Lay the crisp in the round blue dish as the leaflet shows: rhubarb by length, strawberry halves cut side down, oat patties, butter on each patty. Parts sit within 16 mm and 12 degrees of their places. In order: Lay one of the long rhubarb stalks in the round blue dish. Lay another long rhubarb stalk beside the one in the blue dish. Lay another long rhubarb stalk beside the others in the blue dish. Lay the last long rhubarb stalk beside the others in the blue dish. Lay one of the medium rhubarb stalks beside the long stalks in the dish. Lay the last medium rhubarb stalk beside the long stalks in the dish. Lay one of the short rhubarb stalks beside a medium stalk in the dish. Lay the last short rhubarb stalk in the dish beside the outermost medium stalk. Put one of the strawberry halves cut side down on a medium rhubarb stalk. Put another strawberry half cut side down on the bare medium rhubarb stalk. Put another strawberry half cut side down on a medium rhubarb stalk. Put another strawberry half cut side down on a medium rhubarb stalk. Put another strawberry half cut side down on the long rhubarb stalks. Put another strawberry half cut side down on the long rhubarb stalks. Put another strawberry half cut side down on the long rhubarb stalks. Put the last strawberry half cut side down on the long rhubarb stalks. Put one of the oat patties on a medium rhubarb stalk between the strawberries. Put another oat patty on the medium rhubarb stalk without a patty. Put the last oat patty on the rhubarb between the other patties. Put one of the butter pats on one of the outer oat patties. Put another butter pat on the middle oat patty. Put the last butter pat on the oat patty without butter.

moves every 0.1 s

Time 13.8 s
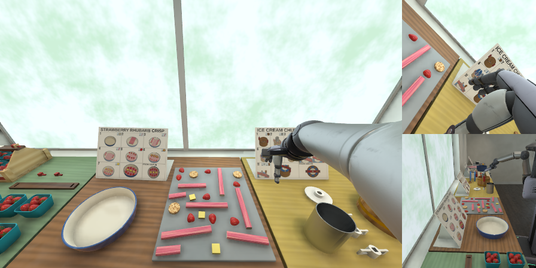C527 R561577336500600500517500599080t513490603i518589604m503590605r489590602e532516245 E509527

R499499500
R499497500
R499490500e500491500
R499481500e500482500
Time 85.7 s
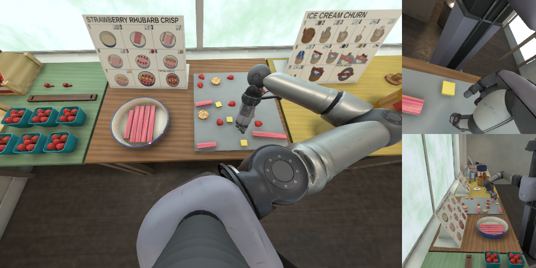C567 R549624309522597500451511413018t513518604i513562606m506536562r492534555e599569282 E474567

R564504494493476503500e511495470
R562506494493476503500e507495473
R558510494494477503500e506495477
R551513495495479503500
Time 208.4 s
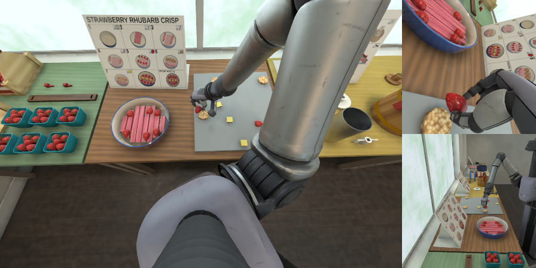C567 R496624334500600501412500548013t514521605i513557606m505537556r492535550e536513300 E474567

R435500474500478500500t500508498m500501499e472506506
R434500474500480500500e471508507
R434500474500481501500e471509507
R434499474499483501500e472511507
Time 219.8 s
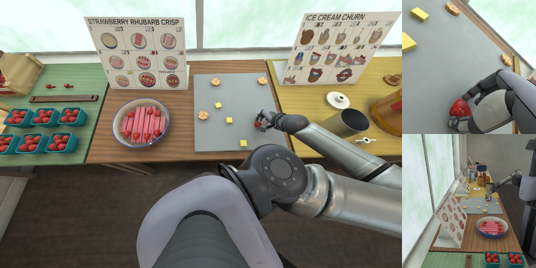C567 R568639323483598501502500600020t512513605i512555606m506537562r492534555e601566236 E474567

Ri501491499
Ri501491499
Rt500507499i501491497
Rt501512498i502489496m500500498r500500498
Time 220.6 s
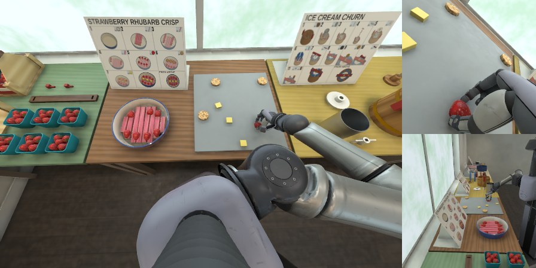C567 R568640323483598501502500600016t513515604i514550606m506537559r492534552e601566236 E474567

R499490499m500500498r500501498
R499483500
R493477503500497499500
R482472508501492499500
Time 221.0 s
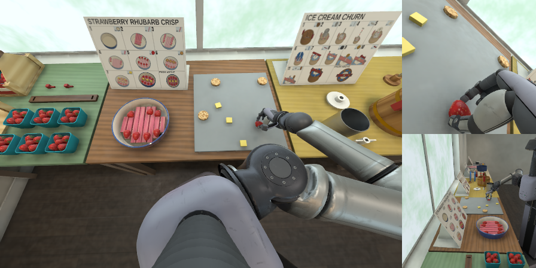C567 R567635323483598500502500600016t513515605i514550606m506537557r492535550e600563235 E474567

R467472513501486498500
R452477519501482498500
R441483522501479498500
R435489523501479498500
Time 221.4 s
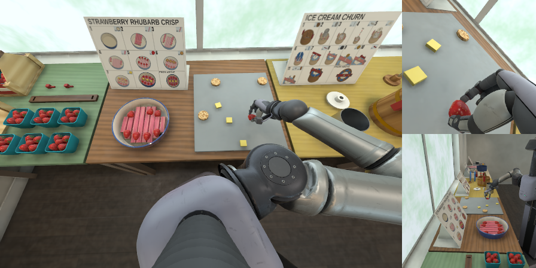C567 R555627328485599498484499599016t513515605i514550606m506537557r492535550e603562245 E474567

R433493522501478498500
R432496520501478498500
R431498518500478499500
R430498517500478499500
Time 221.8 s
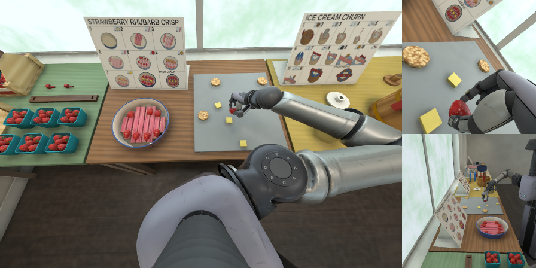C567 R533626335488599495460499592016t513515605i514550606m506537557r492535550e603566267 E474567

R430499515500478499500
R430499513501478499500
R430499511501478499500
R429499510500478499500
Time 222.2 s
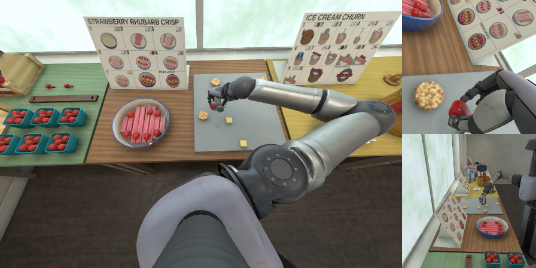C567 R511626340491599493439500579016t513515605i514550606m506537557r492535550e595569290 E474567

R429499508500478500500t502509499i500492498
R429499506500479500500e450506554
R429499504500479500500e448509548
R429500502499478500500e443509544
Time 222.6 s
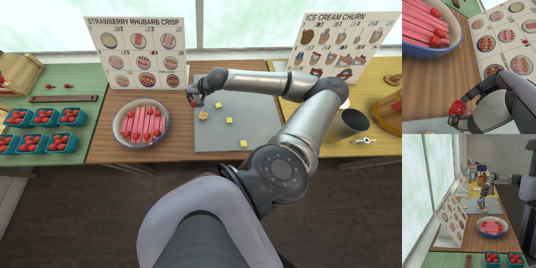C567 R488626342494599490421501562016t514515605i513550606m506537557r492535550e580571309 E474567

R429500500499478501500
R429499499499478501500
R429499497499478501500
R429499495499478501500e433506523
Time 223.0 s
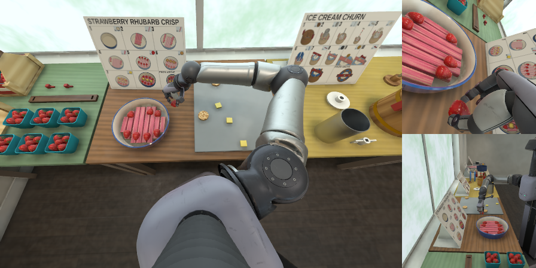C567 R465626342496599487408502540016t514515605i513550606m506537557r492535550e560573321 E474567

R429499493499479501500e432508517
R430499492499479501500e431509511
R432499491498479501500e430510505
R436499489498480501500e432512499
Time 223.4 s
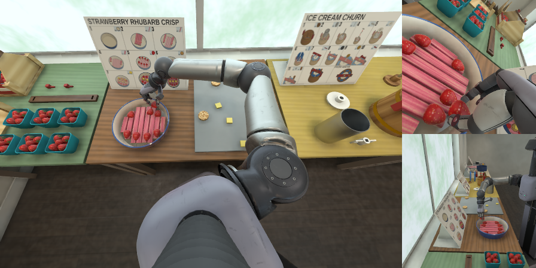C567 R443626341499599484401502517016t514515605i513550606m506537557r492535550e538575326 E474567

R445499489498483502500e441510495
R457499491499487502500t500508499
R472499493500492501500
hold
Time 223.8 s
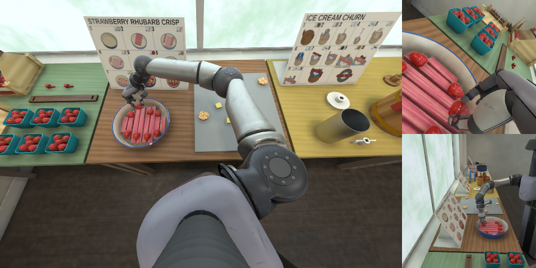C567 R429626338501598482400501501016t514515605i513550606m506537557r492535550e521578324 E474567

hold
hold
hold
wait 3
R501499498
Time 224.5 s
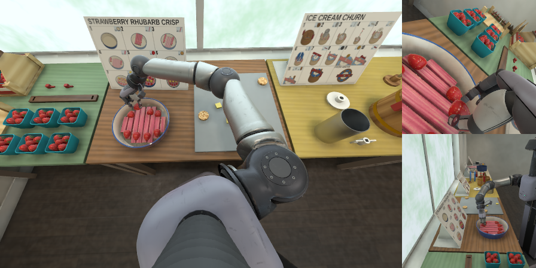C567 R426626338501599483400501499016t514515605i513550606m506537557r492535550e519578324 E474567

Rt499508498
hold
hold
hold
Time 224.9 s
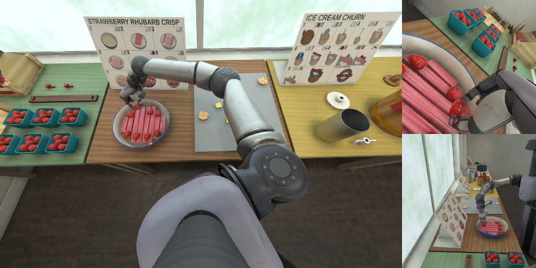C567 R426626337501599483400501499016t512515604i513550606m506537557r492535550e519578324 E474567

R498511499
R496523498499499501500e495516497
R495529498e494519496
R496526498499500501500e496519496
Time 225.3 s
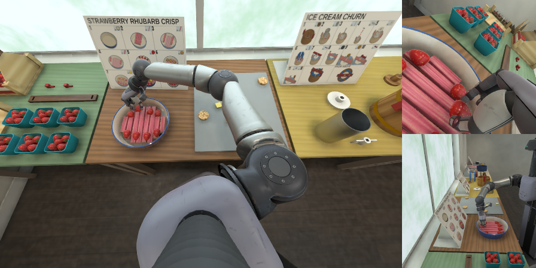C567 R426630337501598482400500498016t512515604i513550606m506537557r492535550e518580323 E474567

R498519498e496511498
R499512498e499507498
R500507499
hold
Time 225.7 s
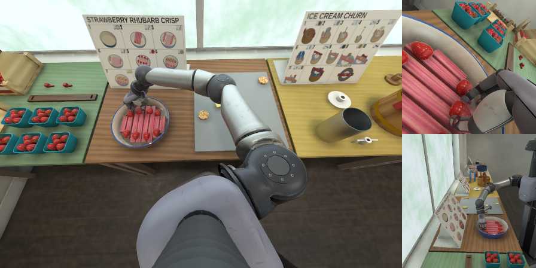C567 R425635337500598482400500499016t512515604i513550606m506537557r492535550e517583323 E474567

hold
hold
R500498499t501504500i501496499
R500497499t500501500i500501500
R500494499t500499500i500502500
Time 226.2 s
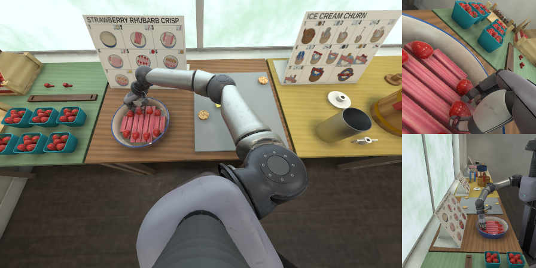C567 R425635337500598482400500499017t512514604i513551607m506537557r492535550e517583323 E474567

R500490499t500497500i500502500
R500484499t500496500i499503500
R502479499t500492500i499513499m500500502r500500502
R515477498501500500500t501496500r500499503
